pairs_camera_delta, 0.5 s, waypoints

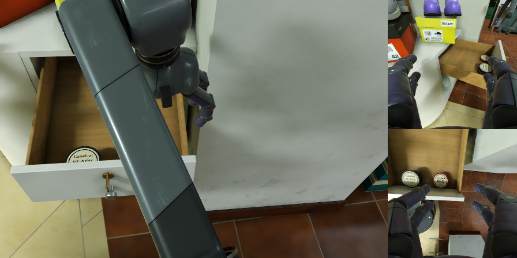R -51 -25 654, -1 44 90, 98 -18 11, 94, tips 22 -57 176, 22 56 176, -22 56 176, -22 -56 176. L -458 -101 696, 81 -17 56, 48 75 -46, 151, tips 22 88 176, 22 -88 176, -22 -88 176, -22 88 176. Camera 749, 6 -56 -83

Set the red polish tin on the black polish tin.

R: position x=-63 y=+61 z=+141 rotation rx=-1.9 ry=-1.7 rz=-3.4 grip=+1 thumb thumb_x=+0 thumb_y=+0 thumb_z=+0 index index_x=+0 index_y=+0 index_z=+0 middle middle_x=+0 middle_y=+0 middle_z=+0 ring ring_x=+0 ring_y=+0 ring_z=+0 | L: position x=+1 y=+0 z=-1 rotation rx=+0.0 ry=+0.0 rz=+0.1
